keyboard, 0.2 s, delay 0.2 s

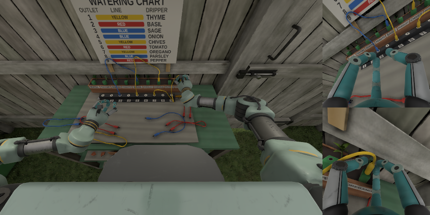R 158 497 646, 0 12 99, 100 4 0, 15, tips 0 -30 145, 8 4 147, -6 4 146. L -297 470 382, 11 22 97, 99 -1 -11, 17, tips 0 34 146, 8 -4 147, -6 -3 146. Base. Head 0 53. Camera 631, 0 80 60, 100 0 0

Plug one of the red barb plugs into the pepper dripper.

R> d1 s5 L> x1
